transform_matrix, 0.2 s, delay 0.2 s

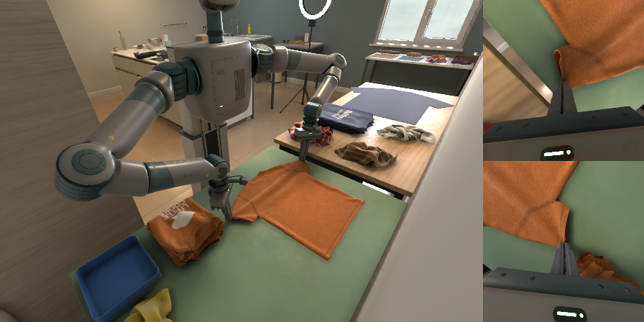R 339 -254 29, 0 14 -99, 52 -85 -12, 3. L 338 279 27, 0 -14 -99, -50 -86 12, 2. Base. Camera 806 -623 699, -59 57 -57, 71 70 -4
right matrix: 0.854 0.520 -0.003 0.339 0.516 -0.846 0.137 -0.254 0.069 -0.119 -0.991 0.029; gripper: 0.003
left matrix: 0.869 -0.496 -0.001 0.338 -0.491 -0.860 -0.138 0.279 0.067 0.120 -0.990 0.027; gripper: 0.002
base: 0.000 0.000 0.000

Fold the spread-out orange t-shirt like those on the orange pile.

right matrix: 0.859 0.513 -0.002 0.338 0.508 -0.850 0.139 -0.251 0.070 -0.120 -0.990 0.025; gripper: 0.001
left matrix: 0.868 -0.496 -0.002 0.337 -0.492 -0.860 -0.137 0.277 0.066 0.120 -0.991 0.024; gripper: 0.000
